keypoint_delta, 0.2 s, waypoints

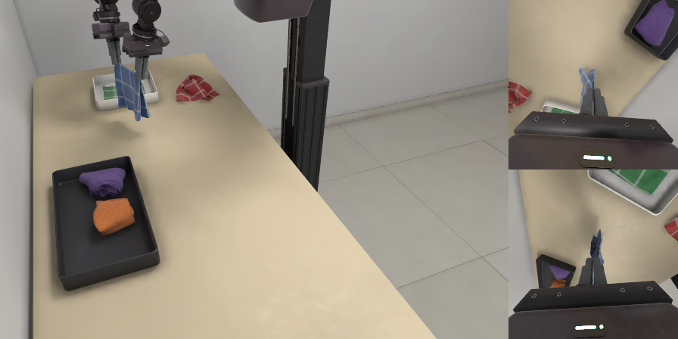R -455 575 1376, 6 95 -30, 66 19 73, 3. L -353 575 1264, -23 97 -3, -69 -19 -70, 2. Base. Camera 803, 0 60 80, 100 0 0

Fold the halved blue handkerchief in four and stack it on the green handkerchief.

R495496519482498494492501496 L481496507491498498500501501 B500500500
